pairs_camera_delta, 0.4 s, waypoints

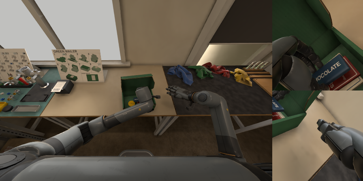R 282 68 651, -3 53 84, -42 -78 47, 28, tips 58 103 74, 33 143 97, 6 152 102, -22 144 97. L 48 57 695, -1 62 78, 6 78 -62, 32, tips 17 -19 124, 25 -67 125, 6 -67 125, -14 -66 121. Base. Head 0 52. Camera 1468, 0 -61 -79

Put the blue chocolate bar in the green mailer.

R: position x=-1 y=+0 z=-1 rotation rx=+0.2 ry=-0.4 rz=-0.1 thumb thumb_x=+0 thumb_y=+1 thumb_z=+0 index index_x=+0 index_y=+0 index_z=+0 middle middle_x=+0 middle_y=+0 middle_z=+0 ring ring_x=+0 ring_y=+0 ring_z=+0 | L: position x=-1 y=+20 z=+39 rotation rx=+0.4 ry=+0.0 rz=-0.8 grip=-15 thumb thumb_x=+1 thumb_y=-11 thumb_z=-2 index index_x=+0 index_y=+5 index_z=-1 middle middle_x=+0 middle_y=+4 middle_z=-1 ring ring_x=+0 ring_y=+1 ring_z=+0 | base forward=+0 left=+0 turn_left=+0.0 | head pan=-0.1 tilt=+0.0
